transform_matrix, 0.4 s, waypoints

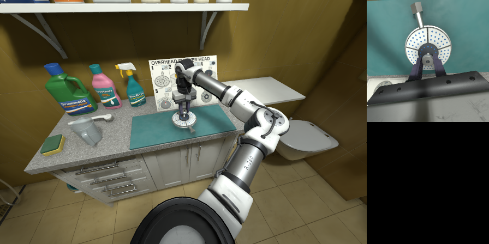R 768 -13 84, -1 0 -100, -39 92 0, 27. Camera 252 -1 500, 72 -1 -70, -1 -100 0
matrix: -0.920 -0.392 -0.008 0.768 -0.392 0.920 -0.003 -0.013 0.009 0.001 -1.000 0.084; gripper: 0.027

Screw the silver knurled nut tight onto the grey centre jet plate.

matrix: -0.877 -0.481 -0.008 0.766 -0.481 0.877 -0.012 -0.012 0.013 -0.007 -1.000 0.073; gripper: 0.000
